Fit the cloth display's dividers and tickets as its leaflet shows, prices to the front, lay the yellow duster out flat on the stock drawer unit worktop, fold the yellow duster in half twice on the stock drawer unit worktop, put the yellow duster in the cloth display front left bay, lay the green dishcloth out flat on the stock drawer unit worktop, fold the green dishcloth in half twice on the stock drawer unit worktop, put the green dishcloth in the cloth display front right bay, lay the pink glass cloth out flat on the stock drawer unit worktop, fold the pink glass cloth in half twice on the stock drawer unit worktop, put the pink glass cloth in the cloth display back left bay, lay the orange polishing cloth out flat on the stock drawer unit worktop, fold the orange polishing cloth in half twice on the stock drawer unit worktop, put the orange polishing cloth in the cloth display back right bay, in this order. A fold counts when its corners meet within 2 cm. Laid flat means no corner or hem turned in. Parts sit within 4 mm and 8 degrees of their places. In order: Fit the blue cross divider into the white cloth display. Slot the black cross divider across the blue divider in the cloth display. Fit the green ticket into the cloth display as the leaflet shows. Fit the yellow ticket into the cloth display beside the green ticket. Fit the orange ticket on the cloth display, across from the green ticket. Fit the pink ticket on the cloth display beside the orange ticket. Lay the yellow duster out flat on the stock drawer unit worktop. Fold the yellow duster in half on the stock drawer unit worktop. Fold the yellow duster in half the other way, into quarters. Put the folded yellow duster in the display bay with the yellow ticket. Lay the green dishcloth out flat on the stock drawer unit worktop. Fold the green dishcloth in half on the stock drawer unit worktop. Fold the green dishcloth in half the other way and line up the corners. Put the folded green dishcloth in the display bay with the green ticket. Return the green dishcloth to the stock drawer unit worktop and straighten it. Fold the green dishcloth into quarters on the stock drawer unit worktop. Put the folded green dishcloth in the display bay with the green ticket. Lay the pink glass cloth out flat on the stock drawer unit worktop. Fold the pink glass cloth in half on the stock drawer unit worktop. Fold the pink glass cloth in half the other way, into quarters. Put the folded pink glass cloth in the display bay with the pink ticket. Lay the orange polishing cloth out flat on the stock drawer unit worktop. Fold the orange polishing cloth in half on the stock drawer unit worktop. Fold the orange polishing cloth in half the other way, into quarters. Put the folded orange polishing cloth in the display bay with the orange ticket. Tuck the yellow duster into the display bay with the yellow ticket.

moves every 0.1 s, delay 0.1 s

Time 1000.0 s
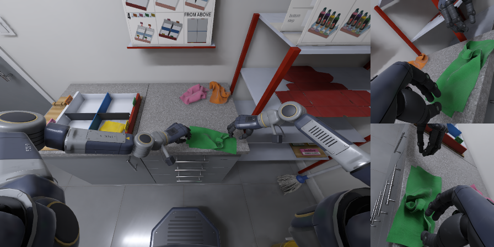C552 R558635337500600501406500534027t515526624i524568626m506568626r490540566l478539559e622579267 L500640336530591527432541438005t515463624i524443625m506443625r490460566l479461559e397571296 E500552

R474508500496493487500t500498500i500502500
R473509500497493487500t500498500i500502500m500502500
R473510501497493487500e479485542
R474510501497494487500e475486541
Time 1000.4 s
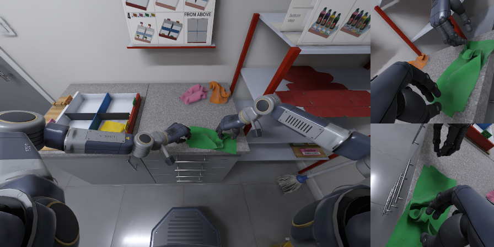C552 R547639338520598496405521523032t515523624i524571626m506570626r490540566l478539559e615572284 L500641336530591527432541438005t515463624i524443625m506443625r490460566l479461559e397571296 E500552

R479507500498495490500t500499500e478491532
R486505499498496493500
R493506499
R498509499
